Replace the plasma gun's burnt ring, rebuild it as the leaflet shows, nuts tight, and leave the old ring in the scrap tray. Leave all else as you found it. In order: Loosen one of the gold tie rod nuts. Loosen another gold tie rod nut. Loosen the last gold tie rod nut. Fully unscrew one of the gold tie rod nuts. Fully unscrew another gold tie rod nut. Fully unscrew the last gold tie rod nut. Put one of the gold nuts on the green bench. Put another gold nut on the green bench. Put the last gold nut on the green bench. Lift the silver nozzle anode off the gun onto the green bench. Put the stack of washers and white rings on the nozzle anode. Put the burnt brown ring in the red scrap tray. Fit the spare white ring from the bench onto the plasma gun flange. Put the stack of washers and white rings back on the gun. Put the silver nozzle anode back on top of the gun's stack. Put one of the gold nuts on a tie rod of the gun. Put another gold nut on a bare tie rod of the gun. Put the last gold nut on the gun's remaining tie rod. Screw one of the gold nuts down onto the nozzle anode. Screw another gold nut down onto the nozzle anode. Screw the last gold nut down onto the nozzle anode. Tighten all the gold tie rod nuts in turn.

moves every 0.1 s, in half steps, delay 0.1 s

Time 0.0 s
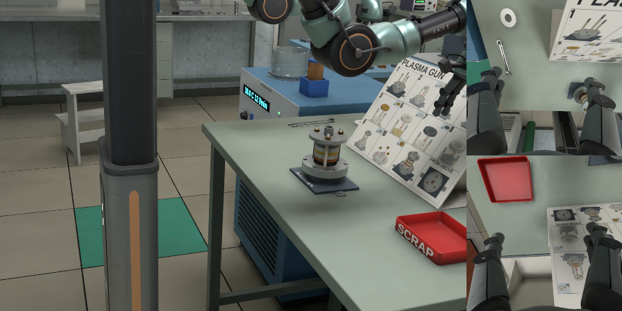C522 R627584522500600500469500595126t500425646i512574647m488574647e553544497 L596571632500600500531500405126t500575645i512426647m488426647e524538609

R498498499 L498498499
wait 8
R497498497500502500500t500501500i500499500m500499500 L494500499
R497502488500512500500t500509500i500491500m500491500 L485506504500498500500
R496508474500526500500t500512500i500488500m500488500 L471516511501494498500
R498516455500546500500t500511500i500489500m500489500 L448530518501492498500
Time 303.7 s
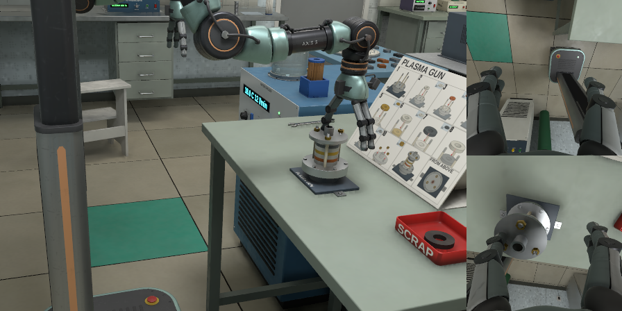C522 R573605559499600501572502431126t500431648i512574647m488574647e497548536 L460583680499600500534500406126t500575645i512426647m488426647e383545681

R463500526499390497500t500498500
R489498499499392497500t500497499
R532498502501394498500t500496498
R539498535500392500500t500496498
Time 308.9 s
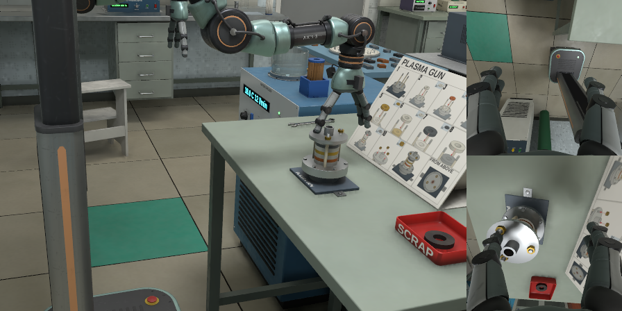C522 R574606573499600500586501552126t500421644i512574647m488574647e498547547 L460583680499600500534500406126t500575645i512426647m488426647e383545681

R500496478503550499500
Rt500506502
R501500498t500506502
hold
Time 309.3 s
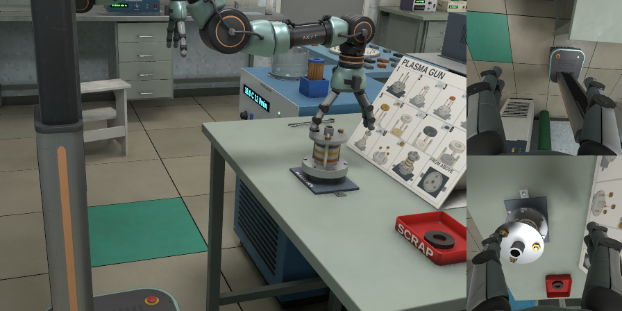C522 R574605569499600501596500529126t500422644i512574647m488574647e498547545 L459583680500600500534500406126t500575645i512426647m488426647e382545682

R501500498500510500500t500506503
R501498480501542498500t500507503
R500498464501576498500t500508503
R495500455501592498500t500508503
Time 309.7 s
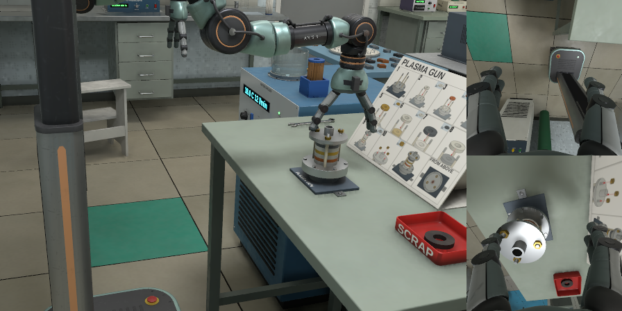C522 R574605565499600500600501502126t500422644i512574647m488574647e498547542 L459583680500600500534500406126t500575645i512426647m488426647e383545682

R491500455501596498500t500508503
R487500454499598497500t500508504
R483500454498598499500t500508504
R476500453498598499500
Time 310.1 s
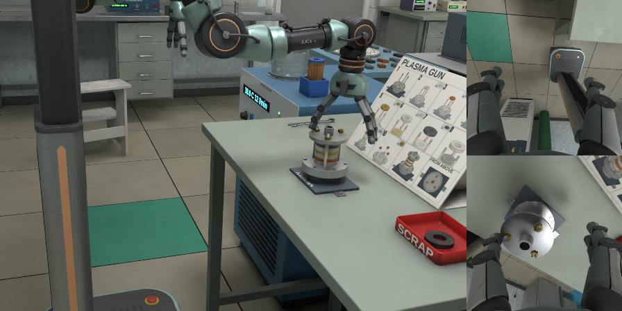C522 R571605557499600501578501437126t500423645i512574647m488574647e495549534 L459583681500600500534500406126t500575645i512426647m488426647e383545682

R469500454498596499500t500509503
R458500455498596499500
R454500462498588499500
R478500476498556499500
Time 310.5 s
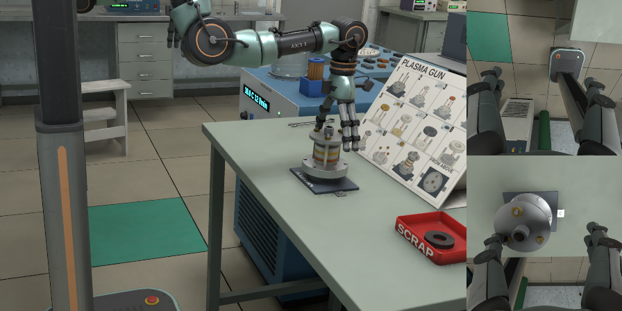C522 R564605550500600501528501404126t500424645i512574647m488574647e490551527 L459583681500600500534500406126t500575645i512426647m488426647e382545682

R503500488
R511502496499504502500
Rt500502501
Rt500501500
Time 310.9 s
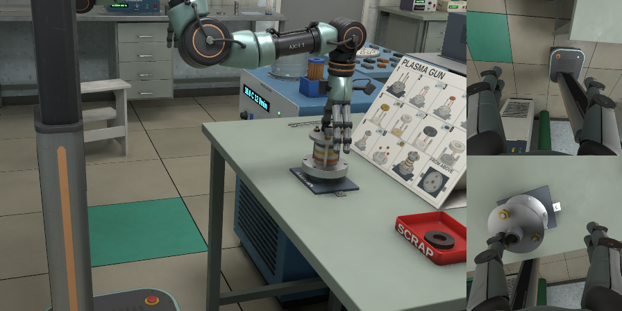C522 R564605548499600501512501401126t500430647i512574647m488574647e489551525 L459583680500600500534500406126t500575645i512426647m488426647e383545682

Rt500499500
R499498497
R499486497t500498499
R501472498t500497499
R510468498t500497499
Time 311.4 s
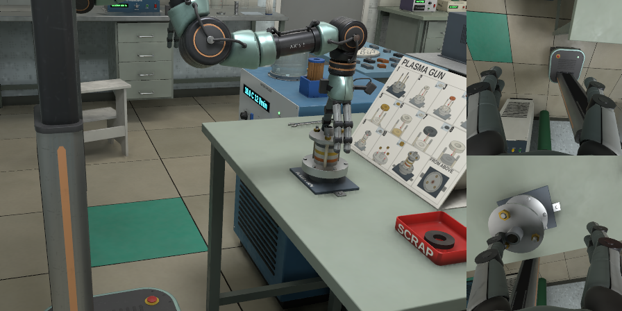C522 R565603548499600501511501401126t500429647i512574647m488574647e489550524 L459583680500600500534500406126t500575645i512426647m488426647e383545681

R518472495t500497499
R521494494t500498499
R519518494
R511530496
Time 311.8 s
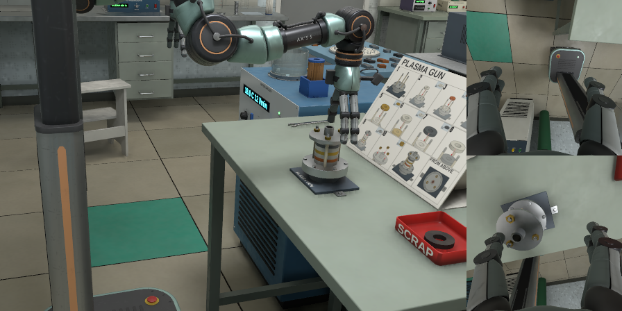C522 R569601548499600500511501401126t500425646i512574647m488574647e493549525 L459583680500600500534500406126t500575645i512426647m488426647e382545682

R504526497
R505516494
R510504489499504497500
R501498494499518497500
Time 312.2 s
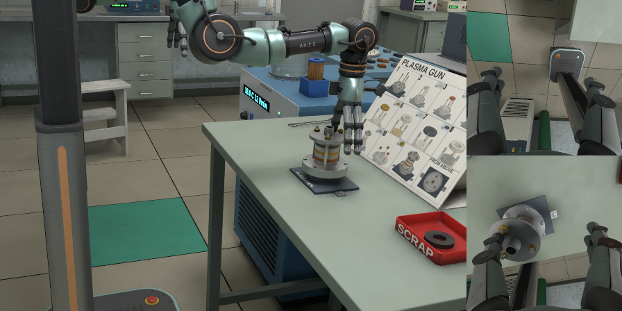C522 R571606547499600501511501401126t500424645i512574647m488574647e494548526 L459583680500600500534500406126t500575645i512426647m488426647e382545682

R490498502500534500500
R488498503500544500500
R488498503500546500500t500503501
R487498500500546500500t500504502
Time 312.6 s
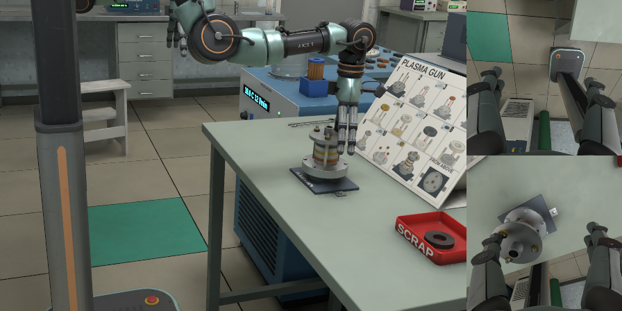C522 R569605547500600501487501401126t500422644i512574647m488574647e492549525 L459583680500600500534500406126t500575645i512426647m488426647e382545682

R483500498500546500500
R480500495498546499500t500505502
R478498496498546499500
R472500498500546500500t500506503
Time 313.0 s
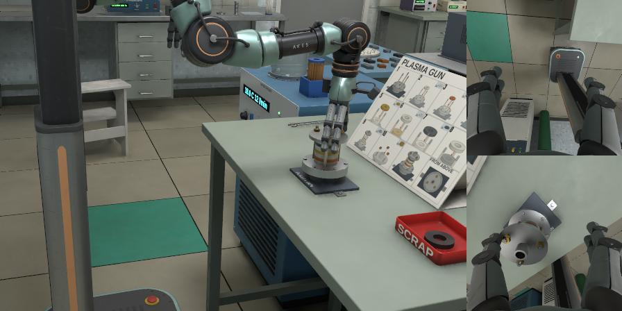C522 R566605548500600500455501411126t500422644i512574647m488574647e489551524 L459583680500600500534500406126t500575645i512426647m488426647e382545682

R470500498499544502500t500507503
R464500500499544502500t500508503
R462500506499544502500t500509504
R457500515501544503500t500510504
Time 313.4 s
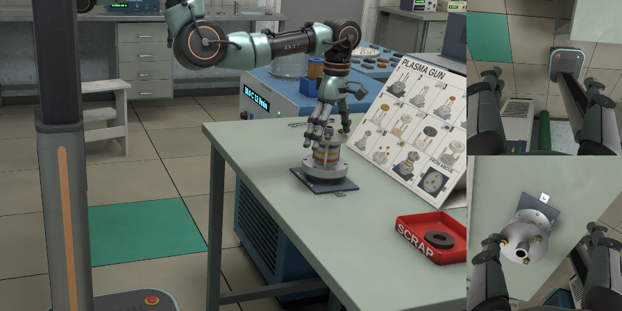C522 R561605549501600500428501431126t500421644i512574647m488574647e484552523 L460583680499600500534500406126t500575645i512426647m488426647e382545682

R459500516501536503500t500511505
R475500488499496502500t500512505
R499500462499456502500t500511504
R548500466499440502500
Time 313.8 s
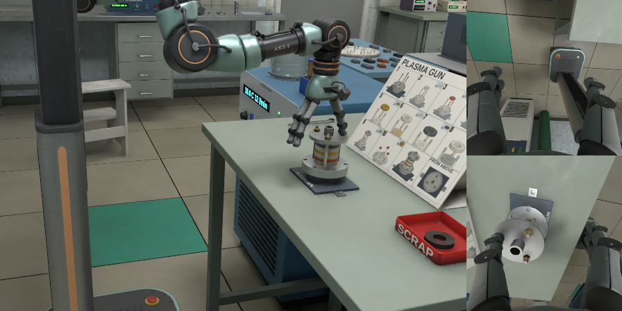C522 R556605547501600500420501440126t500428647i512574647m488574647e481553520 L459583680500600500534500406126t500575645i512426647m488426647e382545682

R588502488499436502500
R570502530499438502500t500501500
R526502555500438500500t500498499
R484500528500438500500t500496499
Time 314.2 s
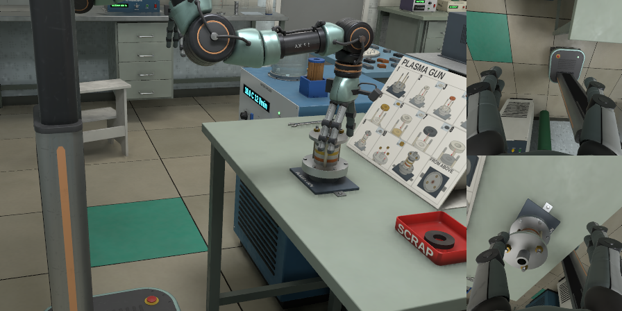C522 R569606549499600501456501410125t500432648i512574647m488574647e493549528 L459583680500600500534500406126t500575645i512426647m488426647e383545681

R464496482498440499500t500495498
R492496463498438499500t500496499
R531500468500444500500t500498499
R529500485500482500500
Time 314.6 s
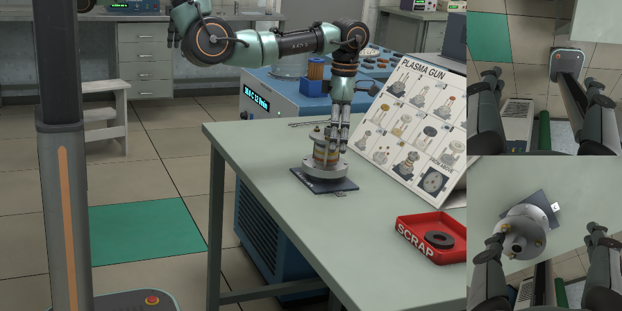C522 R567605548500600500495500400126t500426646i512574647m488574647e491550525 L459583681500600500534500406126t500575645i512426647m488426647e382544682

R505500503500522500500
R490498506498542499500
R485498504498548499500t500504502
R482498500500546500500t500505502
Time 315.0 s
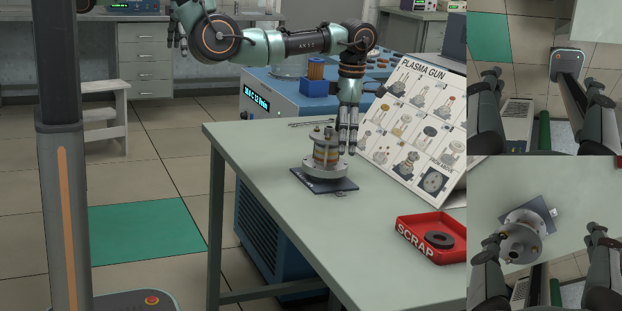C522 R570606547499600500491500400126t500422644i512574647m488574647e493549526 L459583681500600500534500406126t500575645i512426647m488426647e383545681

R479498497500546500500t500505502
R478500496500546500500t500505502
R478500496500546500500t500507503
R473500496500546500500
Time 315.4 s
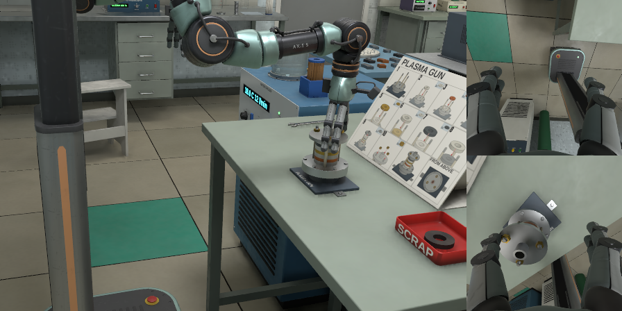C522 R566605548500600501455501411126t500421644i512574647m488574647e489551524 L459583680500600500534500406126t500575645i512426647m488426647e382545682

R470498498500546500500t500508503
R465498503499546502500t500508503
R460500509499546502500t500509504
R457500515499544502500t500509504
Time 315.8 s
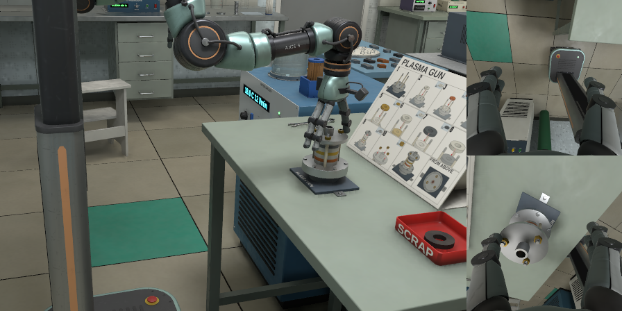C522 R561605549501600501428501431126t500422644i512574647m488574647e484552523 L460583680499600500534500406126t500575645i512426647m488426647e382545682

R459500516499534502500t500510504
R476500490501496503500
R502500463501458503500
R549500464499440502500
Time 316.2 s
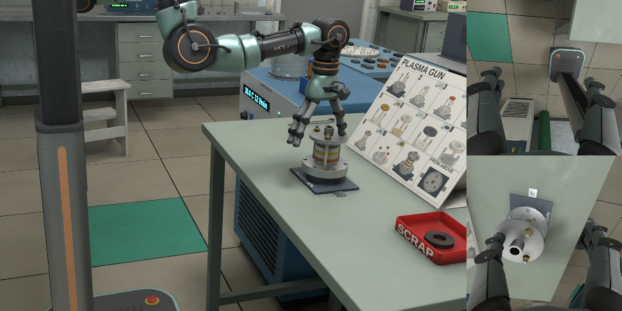C522 R556605547500600500421500439126t500428647i512574647m488574647e482552520 L459583680500600500534500406126t500575645i512426647m488426647e382545682

R586500488500438500500t500503501
R568502529500438500500t500501500
R526502557500438500500t500498499
R482498527498440499500t500495498
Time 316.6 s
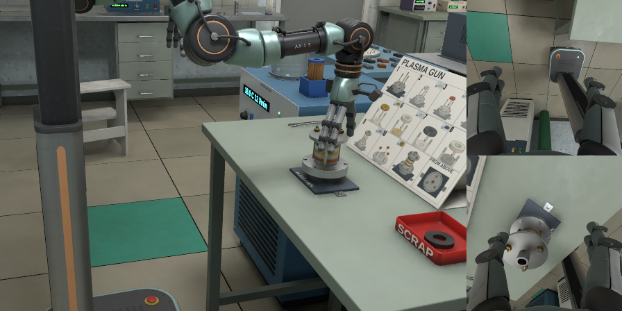C522 R569606547500600501451501413126t500431648i512574647m488574647e492549525 L459583680500600500534500406126t500575645i512426647m488426647e383545681

R466494483499438497500t500495498
R494496462500438500500t500496499
R533500469500446500500
R530500488500484500500
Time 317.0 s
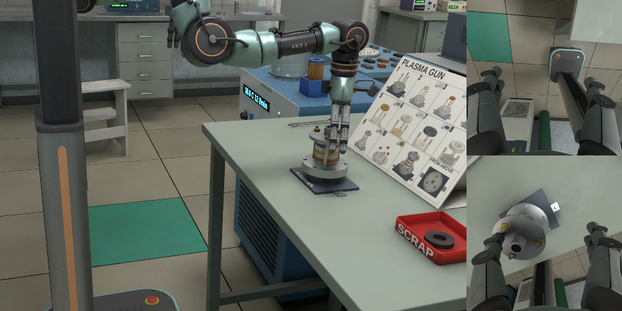C522 R567605548500600500496500400126t500425645i512574647m488574647e491550525 L459583681500600500534500406126t500575645i512426647m488426647e382545682

R505500503500522500500
R490498506498542499500t500503501
R485498504498548499500
R482498500500548500500t500505502
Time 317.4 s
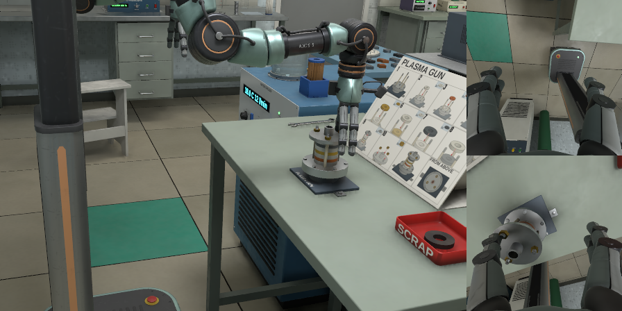C522 R569606547500600500487500401126t500422644i512574647m488574647e492549525 L459583681500600500534500406126t500575645i512426647m488426647e383545681

R481498497500548500500
R479498497500546500500t500505502
R478500496498546499500t500506502
R473500496498546499500
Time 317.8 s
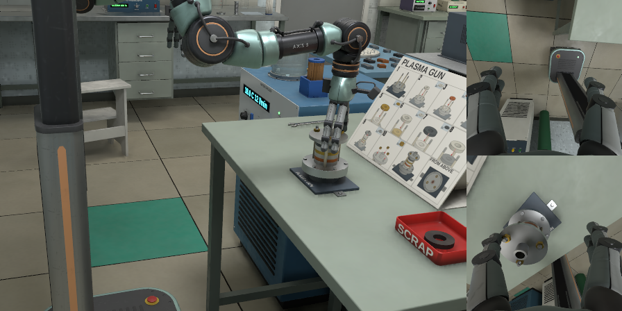C522 R566605548500600501455501411126t500422644i512574647m488574647e489551524 L459583680500600500534500406126t500575645i512426647m488426647e382545682

R467498499500546500500t500507503
R463498502499546502500t500508503
R461500507499544502500
R459502516501544503500t500510504
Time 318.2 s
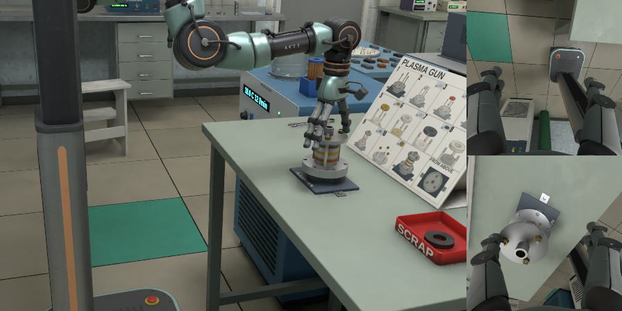C522 R561605548501600500431501427126t500421644i512574647m488574647e485552523 L460583680499600500534500406126t500575645i512426647m488426647e382545682

R459502520501540503500
R468502515499524502500t500511505
Rt500512505
R487504505500500504500t500512504
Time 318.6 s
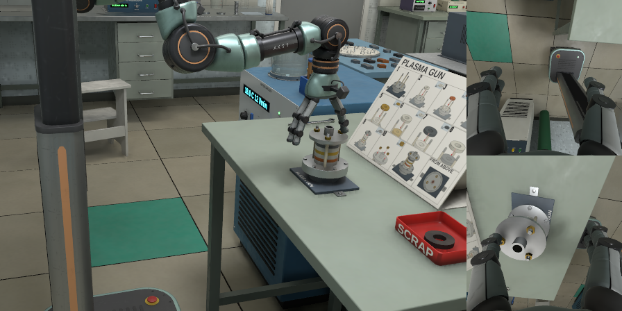C522 R556605551502600500413502450126t500423645i512574647m488574647e480554524 L459583680500600500534500406126t500575645i512426647m488426647e382545682

hold
hold
hold
Rt500507503
